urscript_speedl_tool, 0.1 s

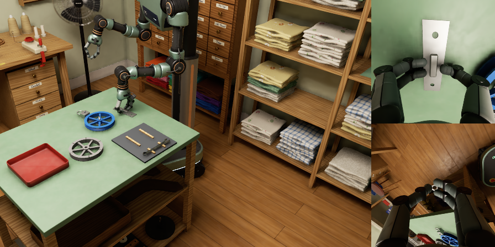R -584 949 2163, -34 93 -17, 92 36 15, 2, tips 0 -11 145, 12 9 147, -12 8 146. L -306 1081 1712, 0 100 -1, -56 0 -83, 22, tips 0 21 129, 12 -19 131, -12 -19 131. Base. Camera 1087, 2 56 83, 100 -4 0

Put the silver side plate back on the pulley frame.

speedl(in_tool([0.000, 0.000, 0.000, 0.00, 0.00, 0.00]), a=5) # right
rq_move(255) # right
set_thumb([0.000, 0.000, 0.000]) # right
set_index([0.000, 0.000, 0.000]) # right
set_middle([0.000, 0.000, 0.000]) # right
speedl(in_tool([0.001, 0.000, 0.011, 0.00, 0.00, 0.00]), a=5) # left
rq_move(210) # left
set_thumb([0.000, 0.000, 0.000]) # left
set_index([0.000, 0.000, 0.000]) # left
set_middle([0.000, 0.000, 0.000]) # left
set_base([0.000, 0.000, 0.00])
